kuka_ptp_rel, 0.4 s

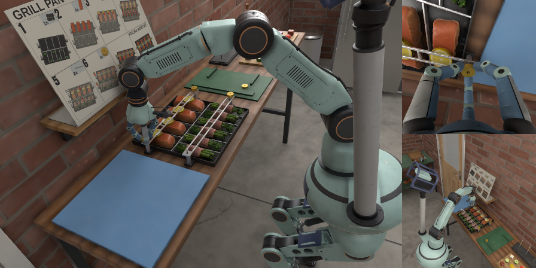R joints -17 29 70 -6 65 -50, 571 164 69, 10 -1 -100, 36 93 2, 21, tips 0 -18 146, 15 9 146, -17 9 147. Torso joints 147. Base. Camera 47 810 692, 34 -71 -62, -93 -36 -10

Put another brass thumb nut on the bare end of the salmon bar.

PTP_REL {A1 0.05, A2 0.18, A3 -0.25, A4 0.11, A5 -0.03, A6 50.76}
GRIP(6.2)
